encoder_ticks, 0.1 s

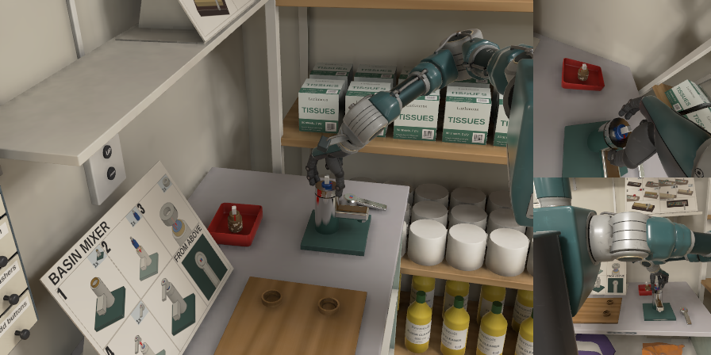R joints 66 69 -88 124 34 -82 99, 471 -280 1015, 0 -1 -100, 81 -59 0, 65, tips 14 7 124, 24 87 126, 6 89 125, -10 41 61, -22 40 55. Torso joints 840. Base. Camera 211 978 1753, 27 -83 -48, -96 -28 -5
2796,2834,1050,3457,2429,1111,3174,65,14,7,124,24,87,126,6,89,125,-10,41,61,-22,40,55,840,0,0,2048

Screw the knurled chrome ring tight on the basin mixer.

2795,2929,1042,3453,2461,1388,2861,61,14,8,125,24,85,126,6,85,125,-10,41,63,-21,40,57,840,0,0,2048
